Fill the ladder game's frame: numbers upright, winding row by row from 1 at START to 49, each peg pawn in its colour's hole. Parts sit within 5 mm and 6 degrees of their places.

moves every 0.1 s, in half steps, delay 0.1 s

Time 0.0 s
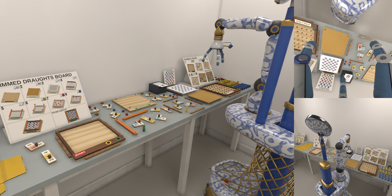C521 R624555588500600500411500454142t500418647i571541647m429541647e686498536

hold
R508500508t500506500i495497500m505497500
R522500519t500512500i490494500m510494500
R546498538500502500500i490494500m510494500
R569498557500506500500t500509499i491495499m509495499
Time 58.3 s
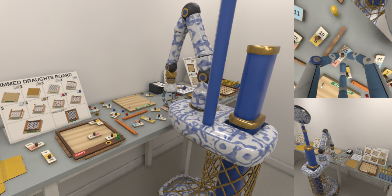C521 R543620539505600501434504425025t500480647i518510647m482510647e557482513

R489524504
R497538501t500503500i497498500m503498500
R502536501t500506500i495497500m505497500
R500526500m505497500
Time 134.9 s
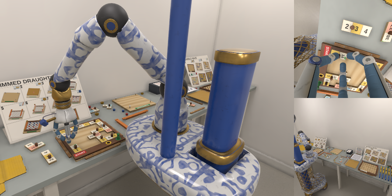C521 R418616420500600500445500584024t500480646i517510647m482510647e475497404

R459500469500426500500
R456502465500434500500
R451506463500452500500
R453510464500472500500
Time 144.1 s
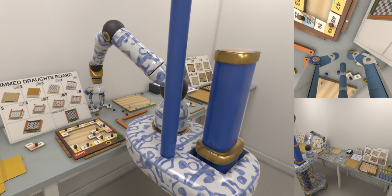C521 R429616515500600499435501576024t500479646i517510646m483510646e467510458

R462504595502470501500
R450510568501484503500
R453514541501494503500
R473520516502498501500
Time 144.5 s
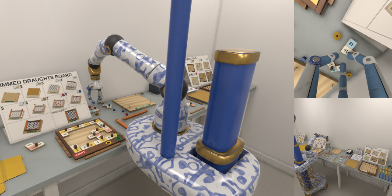C521 R420618530501600499425501566024t500479646i517510646m483510646e465525471

R492518503
hold
R499502497
hold
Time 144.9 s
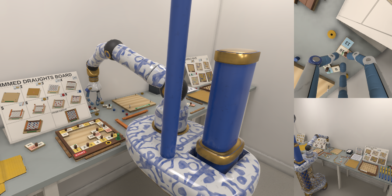C521 R419620531500600500424500566024t500479646i517510646m483510646e465527472

hold
R500500500
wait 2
R494502508
R489506515
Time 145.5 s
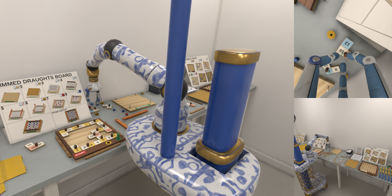C521 R418620531500600500425500566024t500479646i517510646m483510646e464527471

R491524509
R497538503t500502500i499499500m502499500
R500536500t500508500i497498500m504498500
R500526500t500510500
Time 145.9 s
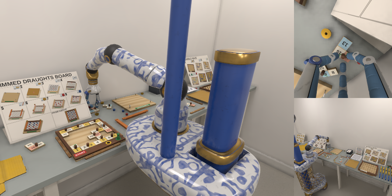C521 R417627533500600500425500566021t500482646i516509646m484509646e464533474

R500512500t500504500i497498500m504498500
Rt500504500i496498500m504497500
Rm504497500
R500500500t500502500i496498500
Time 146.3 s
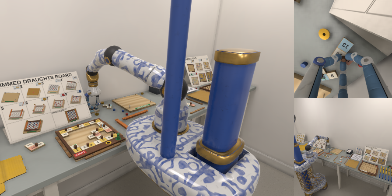C521 R417629533500600500425500566010t500488647i513507646m488507647e463534474

Rt500502499i497499499m503498498
Rt500506497i492496496m509495495
Rt500508496i491495495m510495494
Rt500506496i492496495m508496495
R500496500t500505497i493496496
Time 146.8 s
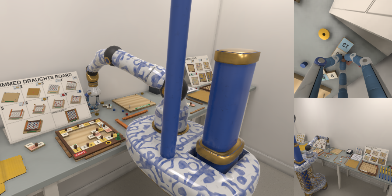C521 R417629533500600500425500566007t500490646i511506646m490506646e463534474

R500478500m507496496
R503458497t500507497i491495495m509495495
R515440485t500508496i490494494m511494494
R530434467500498500500i489494494
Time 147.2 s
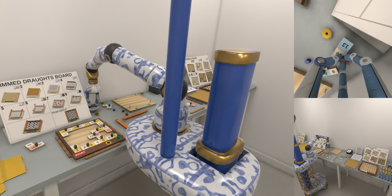C521 R417623532500600500425500566007t500490646i511506646m490506646e464531473

R544454436500492500500i489493493m512494493e513408442
R549480404500484500500t500510495i487493492m513493492
R533494388498466499500t500511494i486492491m515492491
R515498382499448497500t500512494i485492491
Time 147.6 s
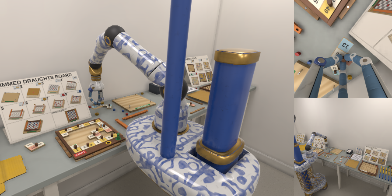C521 R426615517499600501419499558006t500490645i511506645m490505645e467512462

R501500380499436497500
R494500381499434497500
R488500383499432497500
R486500384499432497500
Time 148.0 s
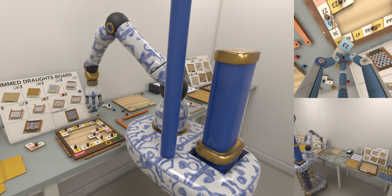C521 R427615491500600501401499515006t500490645i511506645m490506645e472500450

R485500386498434499500
R485500386498434499500t500510494i486492491m514492491
R485498386498434499500
R483500385498436499500t500509495i488493492m512493493e503488453
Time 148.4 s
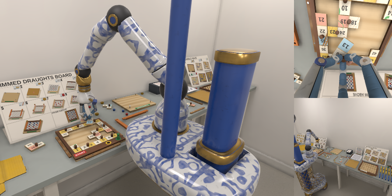C521 R424615463500600501409500460006t500490645i511506645m490506645e475493439

R485504386501442498500t500508496i489493494m511494494e499494453
R484508388501450498500t500507496i490494494m510495494e496498459
R489520407498468499500e489508466
R491532432498484499500m510494494
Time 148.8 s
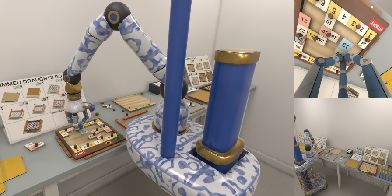C521 R421616442500600501428501431007t500490645i511506645m490506645e475493431

R496532465
R499526488t500508496i489493493m511494494
R501516498
hold
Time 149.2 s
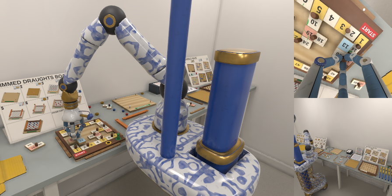C521 R421623435501600501430501428007t500490645i511506645m490505645e471496427

hold
hold
hold
R501506503
R500510504
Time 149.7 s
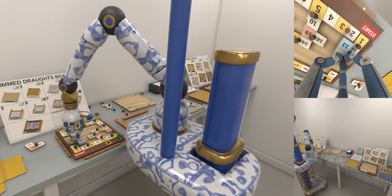C521 R421623435500600501430501428007t500490645i511506645m490505645e471496427

R499512502
R500510500
R501510498
R499510497
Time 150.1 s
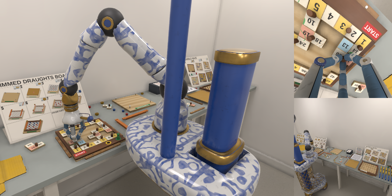C521 R421625435501600501430501428007t500490645i511506645m490505645e469498428

R499508497
R499506497
hold
hold
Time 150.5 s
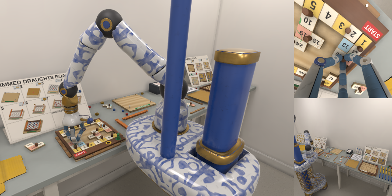C521 R420627435500600501430501428008t500489646i511506646m489506646e468499428

Rt500509496i488494494
hold
Ri488494493
hold
Rt500506497i491495495m508496496
Rt500502499i497498499m503498499
Rt500499500i501500500m499500500
Rt500499500i501501500m499501500
Rt500498500i502501500m498501500
hold
Rt500498500i501501500m499501500
hold
R502496501t500498500m498501500
R502482501t500494500i503502500m495503500
R503464503i504502500
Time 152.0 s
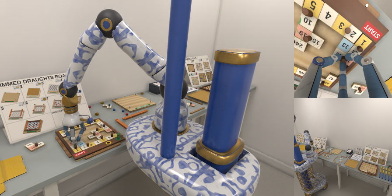C521 R421627435501600501430501428013t500486646i513507646m487507646e468499428

R521454516i504502501
R546454534500498500500t500498501m498502501
R575464553500494500500i501501501
R595480566500492500500
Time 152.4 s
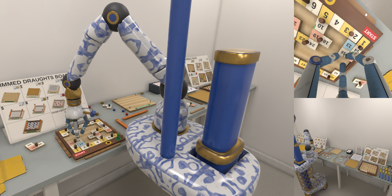C521 R425618439500600501431501428023t500480646i517509646m483509646e476492430

R602492572500490500500
R604498572499488497500
R604500572499488497500
R604500572501488498500e546482534
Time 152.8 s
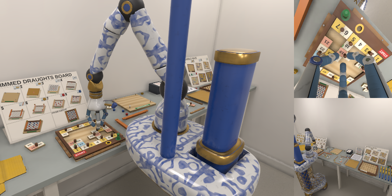C521 R446616454500600500436500423024t500480647i517510647m482510647e488484439

R605500573501486498500e546484534
R602500572501486498500e546488538
R603500574501488498500e548492539
R603500574501488498500e546494538
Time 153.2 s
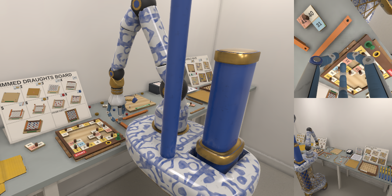C521 R471616472500600500445500416024t500480647i517510647m482510647e502480450

R601502573500488500500e546498538
R601502573500488500500
R602502572501490498500
R597502567501492498500
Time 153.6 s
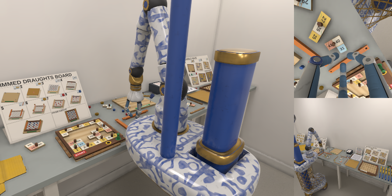C521 R490616487499600499452499412024t500480647i517510647m482510647e510480456

R583506559501494498500
R564510548
R537516530
R515520511
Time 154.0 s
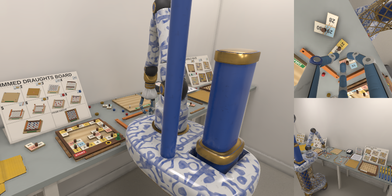C521 R508617499499600499456499410025t500480647i517510647m482510647e519482464

R503512503
R500504500
hold
hold
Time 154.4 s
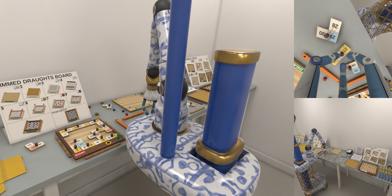C521 R510620501500600500456500410025t500480647i517510647m482510647e519484468

hold
R494504504
R491512505
R494526504
R497538501t500504500i497498500m503498500
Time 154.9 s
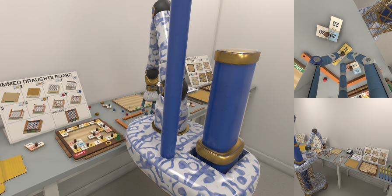C521 R509622502500600500456500410025t500480647i517510647m482510647e518485469

R500534500t500506500i495497500m504497500
R500522500m505497500
R501510498t500506500i495497500m505497500
Ri496498500m505497500
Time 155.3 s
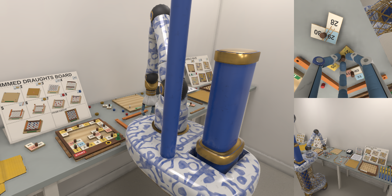C521 R509629502500600500456500410013t500486647i513507647m487508647e516489475

R500500500t500503498i496498498m503498498
Rt500507496i491495495m509495495
Rt500509496i489494494m510494494
Rt500509496i489494494m511494494
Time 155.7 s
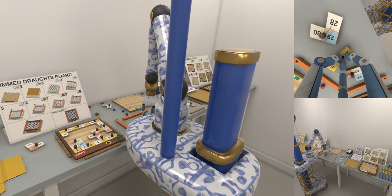C521 R509629502500600500456500410008t500489646i510506646m489506646e516489476

Rt500511494i486492491m515492491
Rt500510495i487492492m514492492
R500496500i488492493m513493493
R500482500t500509496
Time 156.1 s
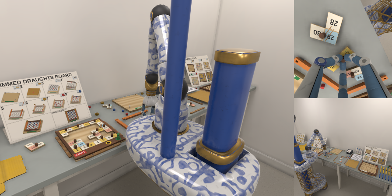C521 R509629502500600500456500410006t500490646i510506646m489506646e516489476

R496466498i488493493m512493493
R482450487500504500500
R460442476500512500500t500508496i489494494m511494494
R433454459500526500500i490494494
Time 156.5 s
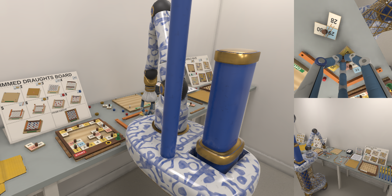C521 R506620500500600500454500411007t500490646i510506646m489506646e517485469

R414472448500542500500t500507496m510494494
R408488446500552500500i491494495m510495495
R408494446500558500500
R411498445499560502500e445502460
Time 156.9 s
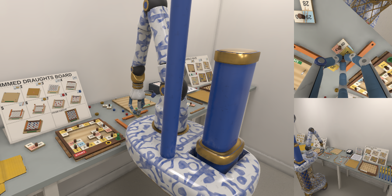C521 R488615489500600501428501431007t500489646i510506646m489506646e509480456

R411500445499560502500t500508496i490494494m511494494
R410500447499562502500
R408498446499562502500
R411498445499562502500
